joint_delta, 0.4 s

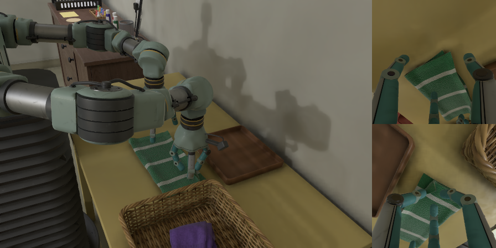R joints 101 55 -114 93 -110 89 2, 512 -368 45, 0 0 -100, -99 -13 0, 32, tips 0 -27 146, 20 11 146, -20 11 146. L joints 85 -10 -87 66 -132 112 43, 495 -138 57, 0 0 -100, 100 6 0, 121, tips 0 74 149, 57 -33 152, -57 -33 152. Torso joints 254. Base. Camera 191 -984 634, 37 76 -53, 91 -42 3

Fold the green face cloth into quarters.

R526510482511510506291509t500498500i505503500m495503500 L517676519774506545574521t500508498i514491494m486491494 B500500500
